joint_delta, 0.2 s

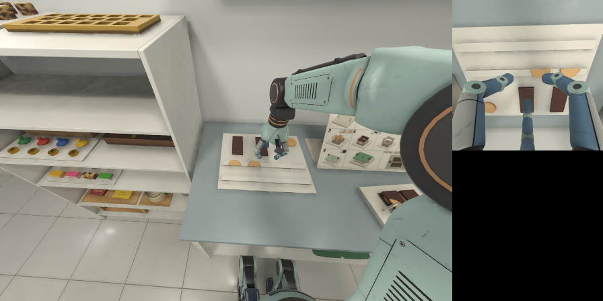R joints -11 10 99 -3 60 -48, 445 82 944, 0 0 -100, 50 86 0, 55, tips 0 -36 147, 31 18 147, -31 18 146. Torso joints 154. Base. Camera 59 216 1400, 64 5 -76, 8 -100 0

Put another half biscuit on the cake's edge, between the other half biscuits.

R462549495496456526499t500500500i499500500m500500500 B500500500
